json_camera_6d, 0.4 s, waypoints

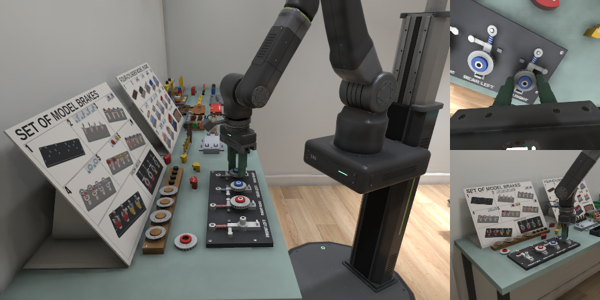R 33 54 828, 0 92 38, -52 -32 79, 39. Base. Camera 405, 0 -92 -38
{"arm": {"position": [0.033, 0.054, 0.828], "rotation": [-0.855, 0.199, -0.480, -0.519, -0.324, 0.791], "gripper": 0.039}, "base": [0.000, 0.000, 0.000]}

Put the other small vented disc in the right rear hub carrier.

{"arm": {"position": [0.033, 0.055, 0.828], "rotation": [-0.855, 0.199, -0.480, -0.519, -0.324, 0.791], "gripper": 0.054}, "base": [0.000, 0.000, 0.000]}
